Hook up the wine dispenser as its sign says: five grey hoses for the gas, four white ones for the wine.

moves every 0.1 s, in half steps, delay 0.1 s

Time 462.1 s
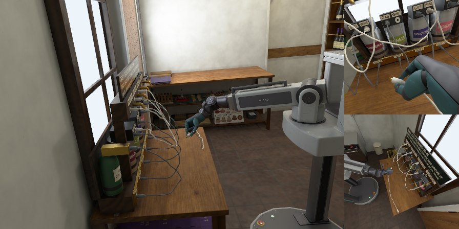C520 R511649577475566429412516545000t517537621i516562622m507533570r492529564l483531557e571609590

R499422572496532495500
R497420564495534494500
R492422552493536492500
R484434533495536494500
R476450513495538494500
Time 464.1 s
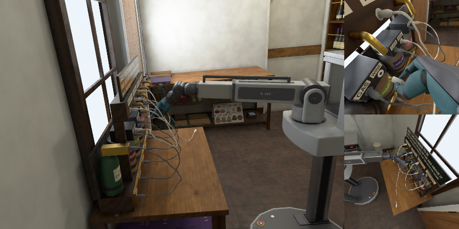C520 R459625587434565463481534592000t519537621i516563622m507533570r492529564l483531557e525586573

R493500501
Ri500496499
Rt501507498i501493498
hold
R497500500
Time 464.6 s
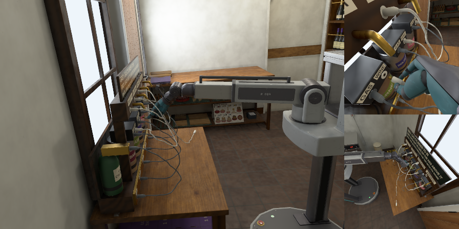C520 R457625586434565463481533592000t519536621i516563622m507533570r492529564l483531557e522586573

R492500499499502496500
R484500500501506492500
R483500502502506490500
R484500500502504490500
R492500499500502494500
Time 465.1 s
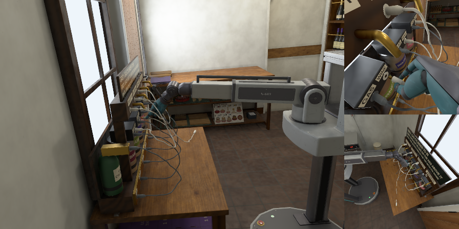C520 R454625587436568465486534593000t519537621i516563622m507533570r492529564l483531557e517585572

hold
hold
hold
R496502501500498500500
R496504501500494500500
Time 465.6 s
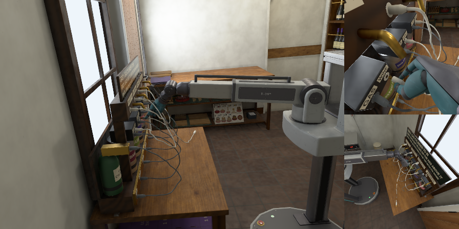C520 R453626587437570466487534593000t519537621i516563622m507533570r492529564l483531557e515584572

R496504501500492500500
R497502503500494500500
R497500503
hold
hold
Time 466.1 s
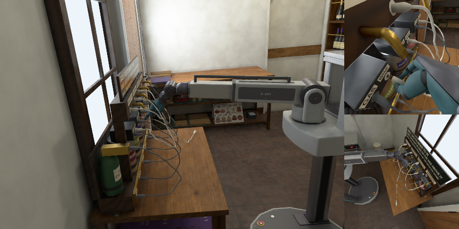C520 R452626587439570463483534593000t519537621i516563622m507533570r492529564l483531557e515585574

hold
R496500501
R493498501
R490498501
R490500501
hold
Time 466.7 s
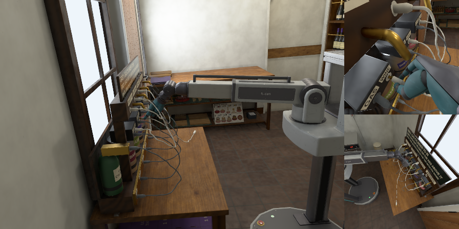C520 R451626587439570463483534593000t519537621i516563622m507533570r492529564l483531557e514584574

R497500500
Rt501509497i501491498
Rt501508498i501492499
Rt501512496i501488497r500500499
R497496500t502519492i503480494m500500501
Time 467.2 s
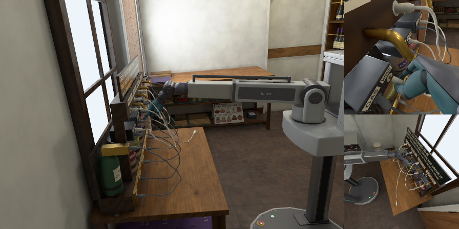C520 R451626587439570463483534593000t518537621i516563622m507533570r492529564l483531557e513584574

R497494500t503523489i504474491
R497496500t503526487i505472490
R497498500t504527486i505470488m500500499
Ri502468487
R496500498i505470488
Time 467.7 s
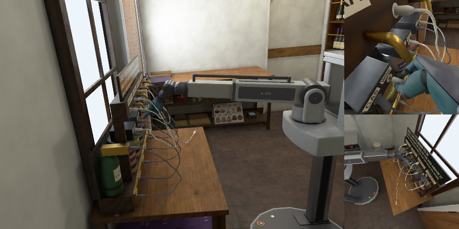C520 R451625587439570463483534593000t519538621i517562622m507533571r492529564l483531557e513583574

R492500499
R487500498
R485500498
R483500496
R486502496
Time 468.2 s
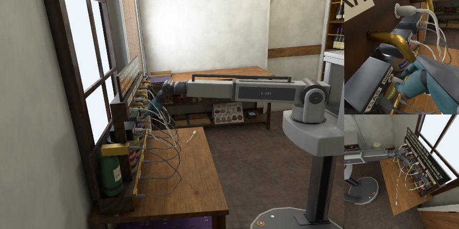C520 R449625587439570463483534593000t519538621i516562622m507533570r492529564l483531557e512583574

hold
hold
R493500498t502514494i502485496
R497500497t501500500i500499500r500500499l500500499
R499498498500500500500t500499500i500501500r500500501l500500501
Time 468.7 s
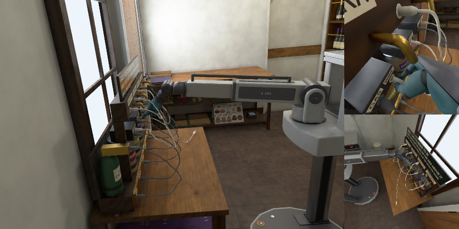C520 R449625587439570463483534593000t518538621i516563622m507533570r492529564l483531557e511583573

R500498500r499500500l500500501
R502498499t500499500i499500500r499500500l500500501
R504500499i499500500r500500499
R511504498500504497500t500495500i500504500m500500501r501500500
R520506499500508497500t498490500i499507500m500502505r500500503l500501504
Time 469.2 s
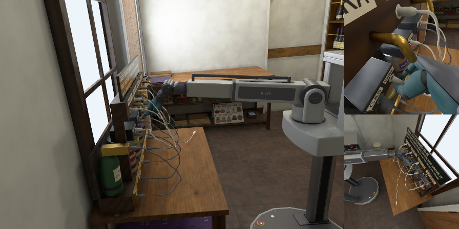C520 R450624586439570464484534593000t518536622i515565623m507533570r492529565l482531557e512583573

R521506497500508497500i500507500m500501510r499502509l500500506
R520508499500506494500t497494500i500503500m500502512l500500510
R510506499500504497500i500499500m500501507l500500506
R503502500i500497500m499502504r500501504l500501505
Rm499501503r500501503l500501504
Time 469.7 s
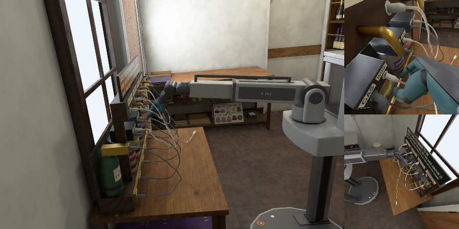C520 R454626586439572467490534594011t516527622i515571623m507535582r491531574l482531565e515583571

Rm500501503l500501502
Rr500500502l500501502
R500498500m500501502r500500501l500501502
Rt500501500i500501500m500501502l500500503
Rt500504500i500498500
hold
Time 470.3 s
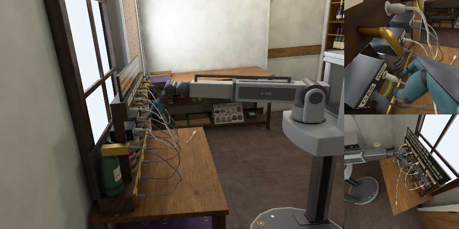C520 R455626586439572467490534594011t515527622i515569623m506536586r491531578l482532570e516583571

Rt500504500
Rt500504500i500497500
hold
Rt499504500i500497500
Rt499504500i500496499
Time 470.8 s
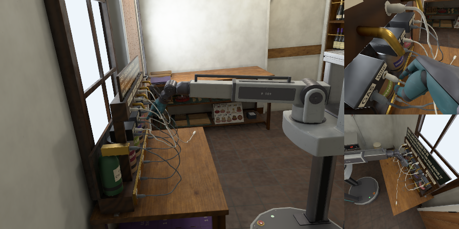C520 R455626586439572467490534594003t515533622i515565623m507537586r491531578l482532570e516583571

Rt500504500i501496499
Rt500503500
Rt500503500i499502500
Rt500503500i499504501
Rt500504500i499504501
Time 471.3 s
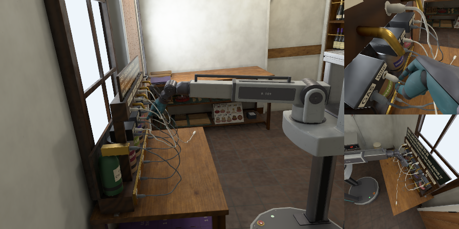C520 R455626586439572467490534594000t515538622i516562622m507537586r491531578l482532570e516583571

Rt500504500
Rt500504500i500498500
Rt500504500i501496499
Ri501495499
Ri501498500
Ri500503500
Rm500499500
Ri500499500
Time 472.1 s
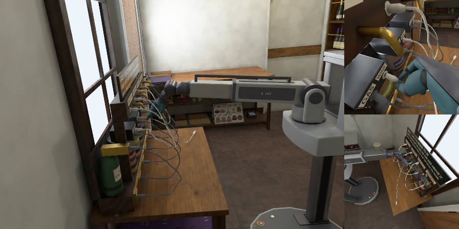C520 R455626586439572467490534594000t515540623i516562622m506537587r491531578l482532570e516583571

Ri500496499
Ri500495499
hold
R499500498t500506498i500498500m500498499r500500499l501500499
Rt500506497m500498496r500499496l501500497
Rt501515493i502489497l501499497
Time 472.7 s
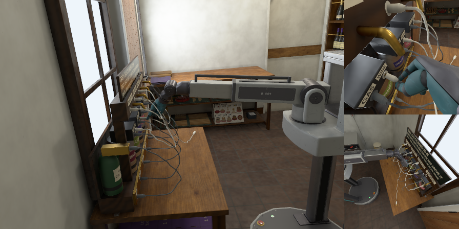C520 R455626586439572467490534594000t516541623i516561622m506537587r491531578l482532570e515583571

Rt501517492i502486496m500498496r500499496l501499496
Rt501515494i502488497m500498496r500499496l502499496
Rt500509497i501495499m500498496r500499496
Rm500498496r500499496l501500497
Rt500510497i501494499m500498496r500499496
Rr500500497l500501500
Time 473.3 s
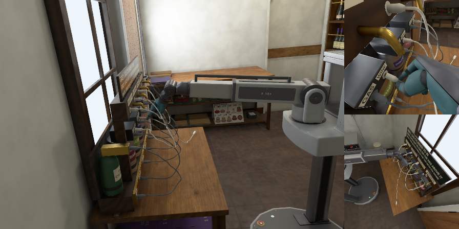C520 R455626586439572467490534594000t516542622i516559622m506536582r492530572l483531563e516583570

R498500501
R495498504r500500499
R490498506l500500502
R483498504r499500500
R479500500t501510496i501493498
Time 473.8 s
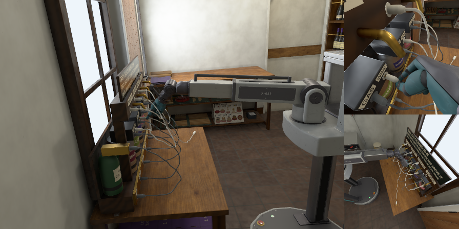C520 R454625586439572467490534594000t514542622i516560622m506536581r492530571l482531563e515583571

R473502497t503512496i502491498
R470502497t505513495i502490497r500500499
Rt505515494i502487497
R485504498t505512496i502491498m501498499
Rr500501500l501500502
